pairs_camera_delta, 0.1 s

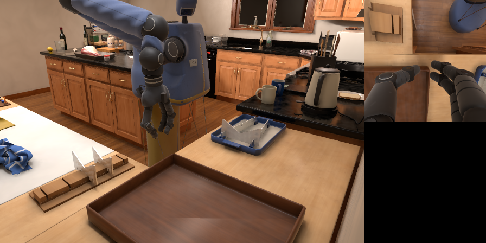R -85 33 955, 6 89 44, 64 -37 67, 24, tips 0 -23 176, 15 23 178, -15 22 178. Base. Camera 537, 1 -92 -38

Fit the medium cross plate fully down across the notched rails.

position x=-50 y=+9 z=-23 rotation rx=-0.3 ry=+0.2 rz=+0.9 grip=+1 thumb thumb_x=+0 thumb_y=+0 thumb_z=+0 index index_x=+0 index_y=+0 index_z=+0 middle middle_x=+0 middle_y=+0 middle_z=+0 | base forward=+0 left=+0 turn_left=+0.0
